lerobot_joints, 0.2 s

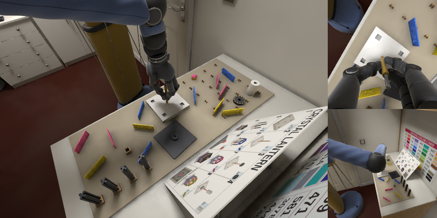R joints 75 56 -97 112 -71 -16 131, 648 -324 974, 5 5 -100, 97 22 6, 0, tips 0 -11 176, 15 13 178, -15 1 174. Torso joints 935. Base. Camera 952 -676 1472, -41 45 -79, 80 60 -7
{"j1.pos": 75.4, "j2.pos": 56.1, "j3.pos": -97.2, "j4.pos": 112.0, "j5.pos": -71.0, "j6.pos": -15.6, "j7.pos": 130.8, "grip.pos": 0, "thumb_x.pos": 0.0, "thumb_y.pos": -11.4, "thumb_z.pos": 175.6, "index_x.pos": 15.2, "index_y.pos": 12.9, "index_z.pos": 178.1, "middle_x.pos": -15.2, "middle_y.pos": 1.0, "middle_z.pos": 174.4, "t1.pos": 934.8, "forward.pos": 0.0, "left.pos": 0.0, "turn_left.pos": 0.0}

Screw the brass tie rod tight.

{"j1.pos": 74.8, "j2.pos": 55.9, "j3.pos": -96.6, "j4.pos": 113.0, "j5.pos": -72.0, "j6.pos": -18.0, "j7.pos": 153.6, "grip.pos": 0, "thumb_x.pos": 0.0, "thumb_y.pos": -0.3, "thumb_z.pos": 169.6, "index_x.pos": 15.2, "index_y.pos": -1.0, "index_z.pos": 172.4, "middle_x.pos": -15.2, "middle_y.pos": -2.4, "middle_z.pos": 172.8, "t1.pos": 934.9, "forward.pos": 0.0, "left.pos": 0.1, "turn_left.pos": 0.0}
